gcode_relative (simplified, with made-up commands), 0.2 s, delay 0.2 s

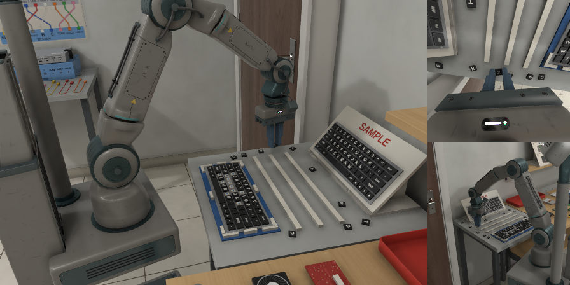R 534 -3 43, 1 0 -100, -100 0 -1, 15. Base. Camera -25 -799 518, 37 82 -44, 90 -43 -5

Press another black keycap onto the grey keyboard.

G91 G1 X-50.0 Y-10.0 Z0.1 A-0.2 B0.2 C18.1 S11.5
